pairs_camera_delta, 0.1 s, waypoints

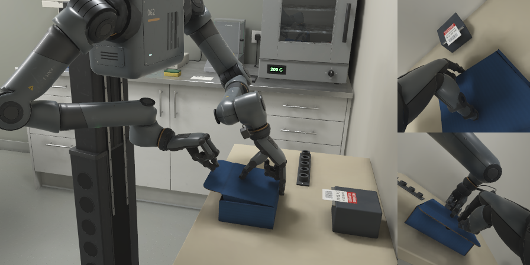R 43 89 1198, 61 79 11, 75 -52 -40, 0, tips 15 38 124, 24 48 124, 6 43 73, -13 40 65. L 180 139 1199, -28 87 40, -95 -32 3, 69, tips 17 12 122, 29 -104 124, 6 -43 75, -13 -40 67. Base. Camera 613, 1 -94 -35

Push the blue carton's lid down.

R: position x=-1 y=+23 z=+9 rotation rx=-0.4 ry=+0.3 rz=-0.2 thumb thumb_x=+2 thumb_y=+4 thumb_z=-1 index index_x=+0 index_y=+2 index_z=+0 middle middle_x=+0 middle_y=+0 middle_z=-1 ring ring_x=+0 ring_y=+0 ring_z=+0 | L: position x=+0 y=+0 z=+0 rotation rx=-0.1 ry=+0.0 rz=+0.0 grip=-1 thumb thumb_x=+0 thumb_y=-1 thumb_z=+1 index index_x=+0 index_y=+0 index_z=+0 middle middle_x=+0 middle_y=+0 middle_z=+0 ring ring_x=+0 ring_y=+0 ring_z=+0 | base forward=+0 left=+0 turn_left=+0.0
